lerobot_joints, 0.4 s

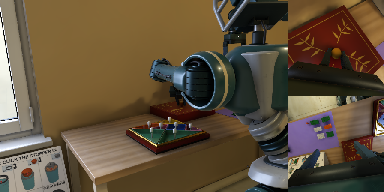R joints -16 134 36 102 -46 93 -146, 382 -291 320, 0 0 -100, 0 100 0, 110. L joints 93 -6 -109 50 -81 46 12, 626 -125 66, 38 -37 -85, -70 -72 0, 30. Torso joints 266. Base. Camera -519 725 404, 87 -46 -20, -48 -88 -6
{"right_j1.pos": -15.7, "right_j2.pos": 133.6, "right_j3.pos": 36.4, "right_j4.pos": 102.4, "right_j5.pos": -46.2, "right_j6.pos": 92.7, "right_j7.pos": -146.2, "right_grip.pos": 100, "left_j1.pos": 93.3, "left_j2.pos": -6.1, "left_j3.pos": -109.0, "left_j4.pos": 49.5, "left_j5.pos": -81.2, "left_j6.pos": 46.0, "left_j7.pos": 12.4, "left_grip.pos": 27, "t1.pos": 265.5, "forward.pos": 0.0, "left.pos": 0.0, "turn_left.pos": 0.0}

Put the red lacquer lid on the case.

{"right_j1.pos": -15.6, "right_j2.pos": 133.6, "right_j3.pos": 36.4, "right_j4.pos": 102.5, "right_j5.pos": -46.2, "right_j6.pos": 92.7, "right_j7.pos": -146.2, "right_grip.pos": 100, "left_j1.pos": 95.7, "left_j2.pos": -5.4, "left_j3.pos": -107.9, "left_j4.pos": 50.7, "left_j5.pos": -80.5, "left_j6.pos": 48.0, "left_j7.pos": 12.7, "left_grip.pos": 0, "t1.pos": 265.6, "forward.pos": -0.1, "left.pos": 0.1, "turn_left.pos": 0.0}
